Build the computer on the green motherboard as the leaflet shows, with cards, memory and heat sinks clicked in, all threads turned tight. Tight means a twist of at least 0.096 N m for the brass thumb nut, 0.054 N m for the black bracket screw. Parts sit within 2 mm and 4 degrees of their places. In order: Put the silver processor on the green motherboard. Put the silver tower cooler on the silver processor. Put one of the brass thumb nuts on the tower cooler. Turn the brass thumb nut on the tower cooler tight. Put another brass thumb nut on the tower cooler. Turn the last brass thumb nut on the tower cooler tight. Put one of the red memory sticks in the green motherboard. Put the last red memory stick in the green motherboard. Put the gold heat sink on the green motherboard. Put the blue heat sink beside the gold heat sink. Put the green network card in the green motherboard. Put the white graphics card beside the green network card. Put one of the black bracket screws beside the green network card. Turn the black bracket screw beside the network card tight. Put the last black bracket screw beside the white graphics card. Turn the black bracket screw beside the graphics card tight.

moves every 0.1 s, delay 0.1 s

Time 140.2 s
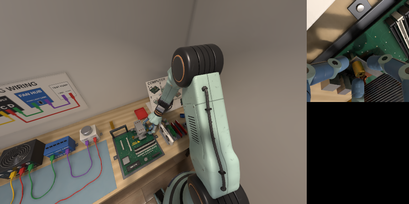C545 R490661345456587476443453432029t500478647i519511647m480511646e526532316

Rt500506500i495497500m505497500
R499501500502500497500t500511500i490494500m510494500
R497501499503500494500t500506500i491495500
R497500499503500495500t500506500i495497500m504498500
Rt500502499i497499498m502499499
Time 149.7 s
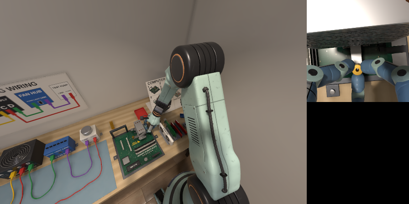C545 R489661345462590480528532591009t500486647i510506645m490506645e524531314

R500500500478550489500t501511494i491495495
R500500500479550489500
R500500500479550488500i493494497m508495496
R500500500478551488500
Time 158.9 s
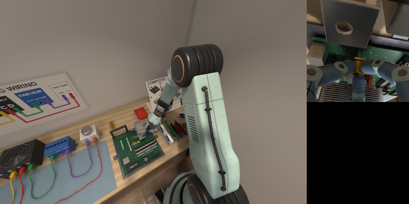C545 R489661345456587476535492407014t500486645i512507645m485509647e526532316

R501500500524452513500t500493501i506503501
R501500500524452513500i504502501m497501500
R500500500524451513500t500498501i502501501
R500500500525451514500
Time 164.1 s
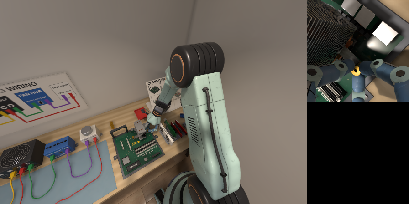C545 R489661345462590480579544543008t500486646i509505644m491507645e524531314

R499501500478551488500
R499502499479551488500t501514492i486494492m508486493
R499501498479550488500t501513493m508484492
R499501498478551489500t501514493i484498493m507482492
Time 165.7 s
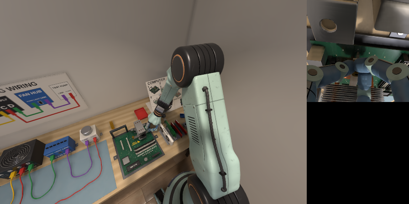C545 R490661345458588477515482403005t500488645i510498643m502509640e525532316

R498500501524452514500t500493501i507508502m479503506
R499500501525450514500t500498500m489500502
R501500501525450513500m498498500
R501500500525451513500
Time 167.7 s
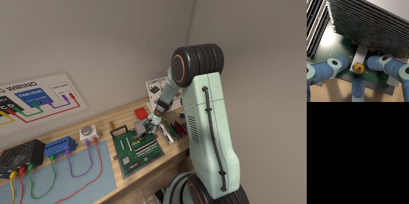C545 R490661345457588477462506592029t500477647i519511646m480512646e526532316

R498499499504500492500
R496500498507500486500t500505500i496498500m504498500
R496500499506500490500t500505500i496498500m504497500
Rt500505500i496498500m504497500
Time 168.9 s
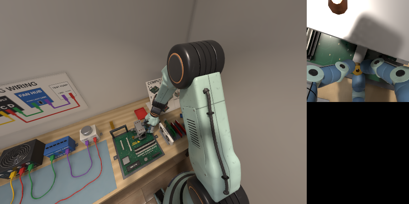C545 R489661345470594484473508596007t500488646i511506646m492507645e522529311

R500499501496514498500i469483473m527481476
R499499501495514498500m526480476
R499499501495514498500
R499499501496514498500
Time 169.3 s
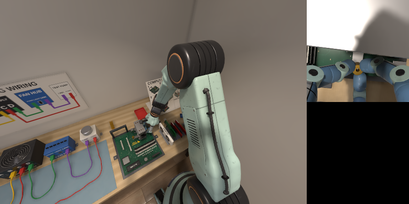C545 R489661345470594484491514599007t500488646i511505646m493507645e522529311

R499499501496514498500i468485473m524479477
R499499501495515498500
R499499501495515498500
R499499501495514498500
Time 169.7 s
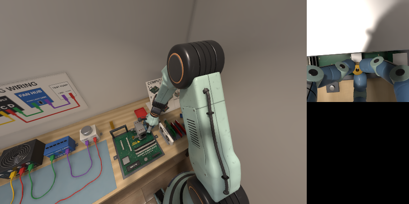C545 R489661345470594484515521597007t500487646i511504646m493508644e522529311

R499499501496514498500i467486473m523477477
R499499501496514498500
R499499501495514498500
R499499501495513498500t501528482m522476477
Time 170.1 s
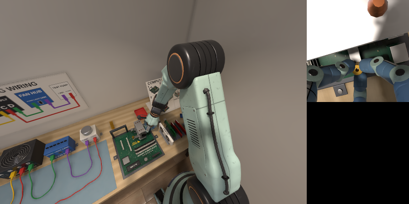C545 R489661345471594484532525591007t500487646i511504645m494508644e522529311

R499499501497509499500
hold
Rt501528481i467487474m521476477
hold
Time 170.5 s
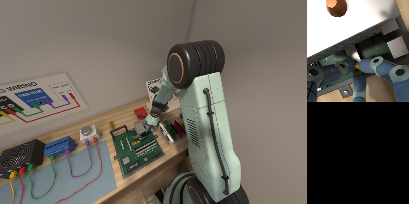C545 R489661345471594484543528586007t500487647i511504645m493507644e522529311

hold
R499499502498501502500t500515492i482493489m513489491
R500499502498501504500t500501500i499500500m501501500
Rt500498500i502501500m499502500
R499499501500497502500t500497499i503502500m497502500
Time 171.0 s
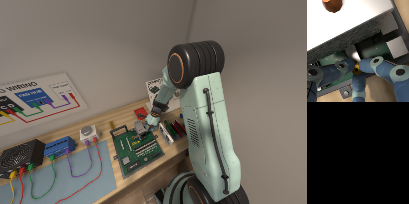C545 R489661345468593483543530585009t500485647i512504646m492507645e523529312

R499499500507478505500t500496499i504504500m494502500
R500500500514457510500t500496499i504504501m492502501
R501500500518447513500i503504501
R501500500517450513500t500499500
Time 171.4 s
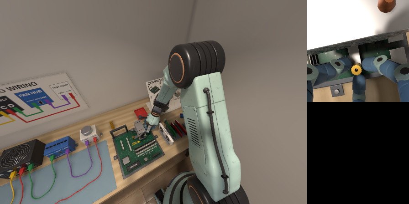C545 R489661345466592482512523597019t500481647i516507646m487509645e524530312

R501500500511468509500m499500501
hold
hold
hold
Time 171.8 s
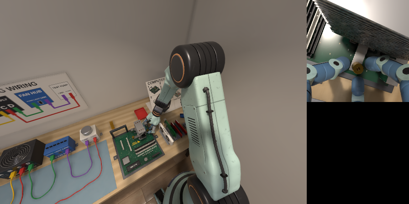C545 R489661345463591480463505593024t500479647i517510646m483510647e524530313

R499500500502500496500t500505500i496498500m504497500
R498499500504500493500
R497499499503500495500t500505500i496498500m504497500
Rt500505500i496498500m505498500
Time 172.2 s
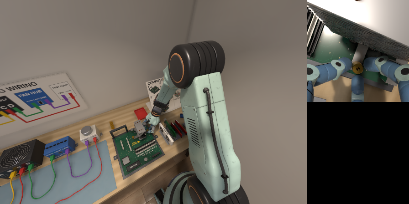C545 R489661345468593483463504593018t500483647i515508647m485508647e523529311

Rt500505500i496498500m505498500
Rt500501500i498499500m502499500
R500500501t500511494i487493492m513492492
R500500501500501500500t500521487i475486482m524486481
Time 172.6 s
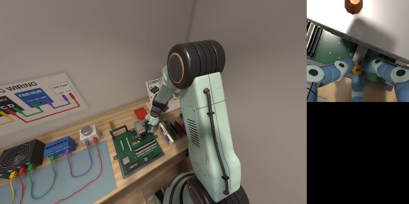C545 R489661345470594484464504593011t500485648i512507647m489506647e522529311

R500501500498506499500t500522486i475486481m525486480
R500500500496511498500t500521487m523487482
R500499501496513497500t500522486i472484478m525485481
R500499501496514497500t500525484i469483474m527483477
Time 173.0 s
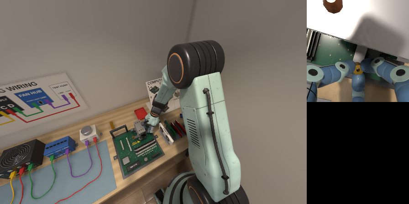C545 R489661345470594484474508596007t500488646i512505646m492506645e522529311

R499499501496514498500t500526483i467483472m527482476
R499499501496514498500i467484472
R500499501496514498500i466485472
R499499501495514498500
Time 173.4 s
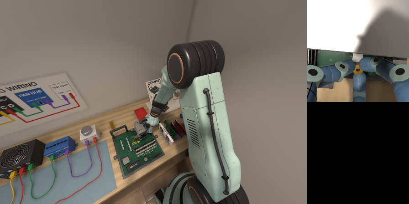C545 R489661345471594484497515599008t500488646i513503646m493507645e522529311

R499499501495514498500i465487472m525479477
R500499501495514498500
R500499501496514499500
R499499501496514499500i469483473m524477476
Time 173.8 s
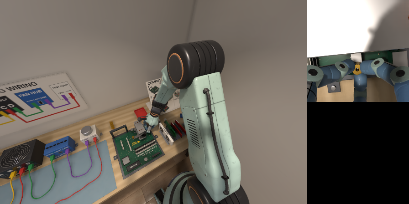C545 R489661345471594484515521597007t500487646i509507645m494508645e522529311

R499499501495514498500t501527482i471482474m523477476
R499499501495514498500
R499499501495515498500t501527482m522476477
R499499500495514498500
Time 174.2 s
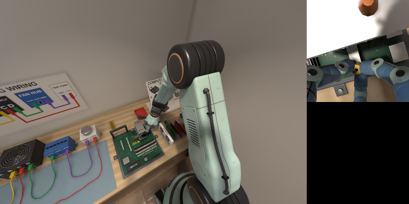C545 R489661345471594484534526590007t500486646i509506645m494508645e522529311

R499499500497509499500t501528482i471484475m521475477
hold
Rt501528481m520474477
hold
hold
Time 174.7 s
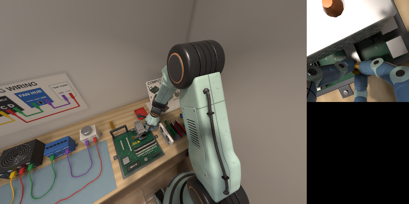C545 R489661345471594484544528585007t500486647i509505645m494508645e522529311

R500499501498500503500t501515492i484491490m512486490
R500499501498500504500t500501500i499500500m501500500
R500499501498501503500t500498500i502501500m498501500
R499499500500497502500t500497500i503502500m496502500
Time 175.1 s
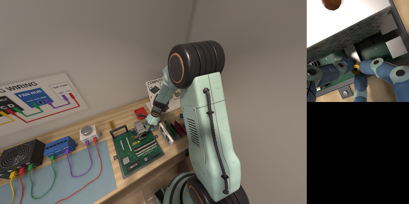C545 R489661345468593483543530585009t500484647i510506645m494508645e523529311

R500500500507478506500t500496499i505503500m493503500
R501500500514458510500t500496499i505503501m491502501
R501500500518448513500t500498499m493500501
R500500500517450513500i502502501m496499501
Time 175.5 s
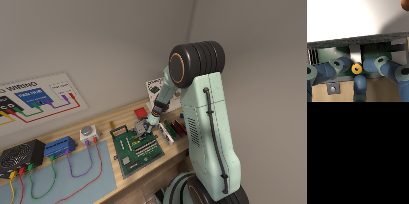C545 R489661345465592482490516598022t500480646i515509646m485511646e524530312

R500500500510469508500i502501501
R501500500504488503500t500500501m499500501
hold
R500500500
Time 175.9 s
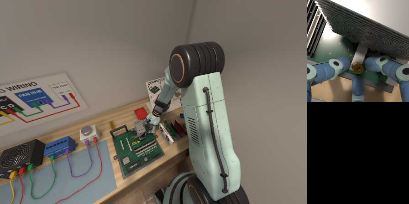C545 R490661345464591480463505593024t500480647i517510647m483510646e524530313

Rt500506500i496498500m504497500
R498500500502500496500
R498499500504500493500t500506500i495497500m504497500
R498499499503500495500t500506500i495497500m505497500
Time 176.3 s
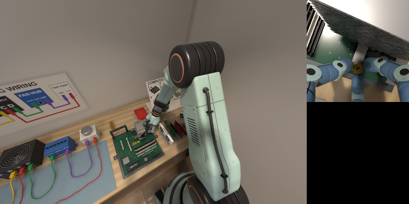C545 R489661345467593482463505593016t500485647i514508647m486508647e524530312

Rt500500499i495497500
Rt500506496i493496496m507496496
Rt500517490i481488486m519489487
Rt500526484i471483475m528484477
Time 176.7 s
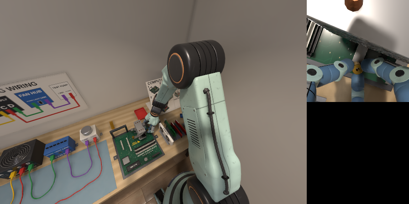C545 R489661345470594484463504593008t500486646i511506646m491505646e523529311

R500499500500501500500t500528482i469482472m529483474
R500499500498506499500m527483475
R500499500497511498500i470481473
R500499500496514498500m527482476
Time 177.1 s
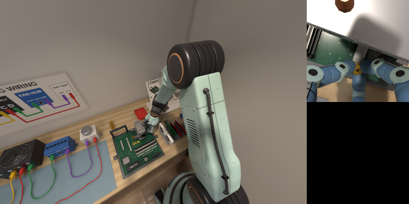C545 R489661345470594484469506595007t500488646i510506646m492506645e522529311

R500499500495514498500m526481476
R500499501495514498500
R500499501496514498500
R500499500496514498500t500526483i468484472m524479477
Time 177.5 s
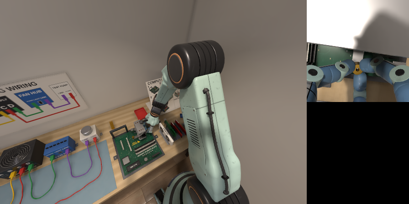C545 R489661345470594484489513598007t500487646i512504646m494507645e522529311

R499499500495514498500
R499499501495514498500
R499499501496514498500i465486471m521478478
R498499501496515498500
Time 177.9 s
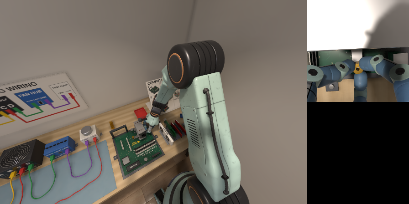C545 R489662345470594484509520598007t500488646i514502646m495507644e522529311

R498499501495515498500t501526483i464488472m519478479
R498499501495514498500
R498499501496514498500
R498499502496514498500t501526483i463489471m518476479
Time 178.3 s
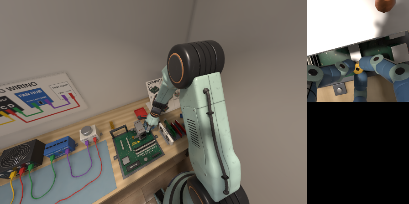C545 R489662345470594484529525592007t500487646i514502646m495507644e522529311

R498499502496514498500t501527483
R498499502497509499500t501527483m518475479
Rt502527482i463490471m518474479
Rt502528481i465491473m520474478
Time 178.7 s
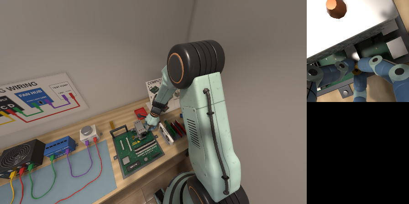C545 R489661345471594484544528585007t500486647i511502645m493507645e522529311

Rt502528481i467490474m521474477
Rt502529481i477484479m521474477
Rt502529481i479482480
Rt501523486i484486486m519482483
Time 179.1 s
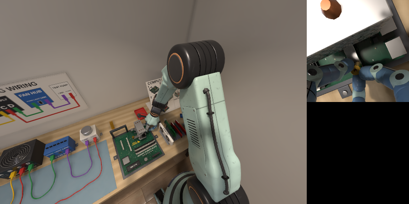C545 R489661345470594484544528586006t500486647i503509643m492505645e522529311

R500499500498501502500t500508496i494495496m507494496
R501499500498501503500t500499500i501501500m500502500
R500499500498500503500t500497500i503501500m498503500
Rt500496500i504502500m496504500
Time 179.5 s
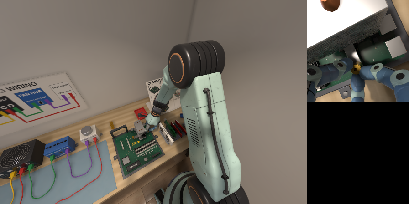C545 R489661345467593483543531585010t500483647i504510643m490507645e523529312

R500500500t500495499i508501502m493504501
Rt500497499i510500503m493503501
Ri509500503
Ri506500502
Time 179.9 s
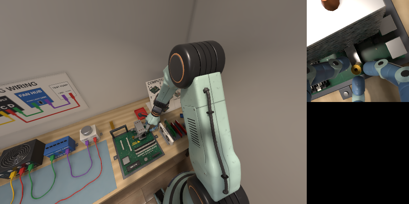C545 R489661345467593482543532585021t500479646i512511645m484510646e523529312

R500499500t500501500i503499501
R501497500m500499500
R503492501
R505487503i501500500
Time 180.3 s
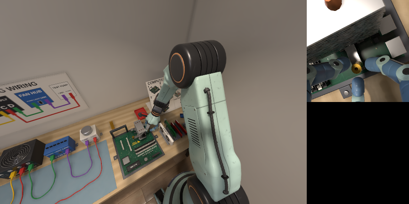C545 R490660345467593482543532585024t500480646i517510646m482510646e524529311

R508482504501498500500
R511478504502495500500
R515480504505488500500
R520484504509478501500
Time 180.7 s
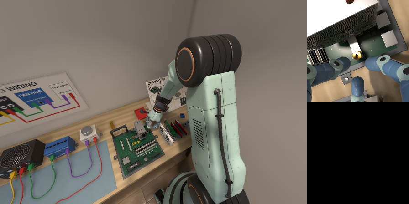C545 R495651347468593483535528590024t500480646i517510646m483510646e528524305

R524490502512468501500
R527496501514460501500
R529499501515456500500
R529499501515454499500
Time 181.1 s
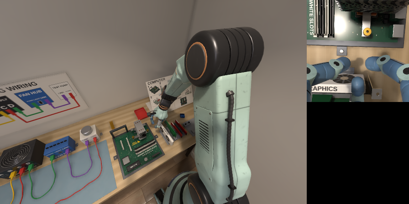C545 R505648348474596486489511599024t500480646i517510646m483510646e530522302

R529499501514453499500
R529499501512453498500
R529499500511454497500
R528499501510454497500
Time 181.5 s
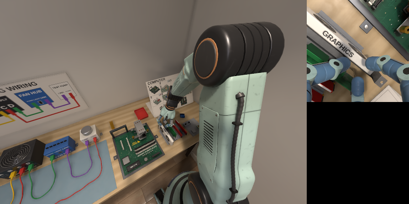C545 R518648348483598491428494569024t500480646i517510646m483510646e534520299

R529499501509452497500
R529499501508452496500
R528501500507454495500
R527503500506456495500
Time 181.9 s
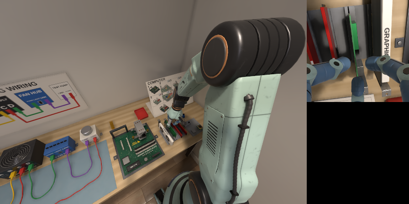C545 R531648349493600496400493504024t500480646i517510646m483510646e536518296

R522507501504463495500
R516512501502473496500
R510515500501483497500
R504514500501493499500
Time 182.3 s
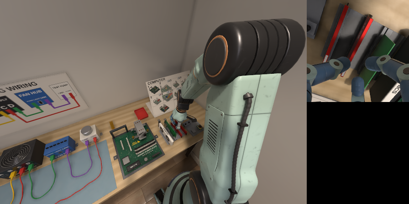C545 R540652349499600499410499456024t500480646i517510646m483510646e538518298

R501509499
R500504499
hold
hold
R500505500500499499500
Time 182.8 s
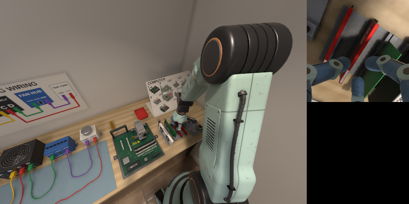C545 R540655349500600500411500453024t500480646i517510646m483510646e538520301

R500511500500499497500
R500516500501499497500
R499517500
R500514500
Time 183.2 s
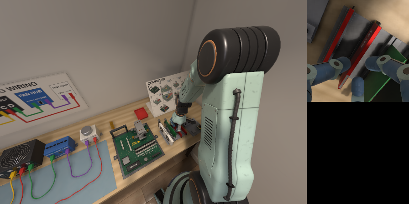C545 R540660349503600501412503452024t500480646i517510646m483510646e537523305

R500508500500500499500
R500503500
R500501500500500500500
hold
